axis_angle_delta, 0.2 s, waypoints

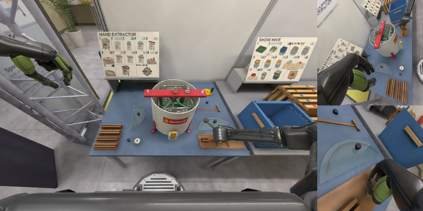R 383 -387 718, 0 -1 -100, 50 -87 1, 3, tips 17 33 107, 18 58 108, 7 44 70, -10 41 62, -22 40 56. L 359 298 1194, 0 0 -100, -64 77 1, 15, tips 15 -32 124, 23 -62 125, 6 -62 125, -10 -40 66, -22 -39 60. Base. Camera 99 0 1395, 64 0 -77, 0 -100 0

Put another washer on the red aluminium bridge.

right position: 0.0 0.0 4.4; rotation: 0.00 0.02 1.00 3.5; gripper: 0.0; thumb: 0.0 0.2 -0.1; index: 0.0 -0.1 -0.1; middle: 0.0 0.0 0.1; ring: 0.0 0.0 0.0; little: 0.1 0.0 0.0
left position: -0.1 0.0 0.0; gripper: 1.5; thumb: 0.0 0.0 0.0; index: 0.0 0.0 0.0; middle: 0.0 -0.1 0.0; ring: 0.0 0.0 0.0; little: 0.0 0.0 -0.1
base: 0.0 0.0 0.0
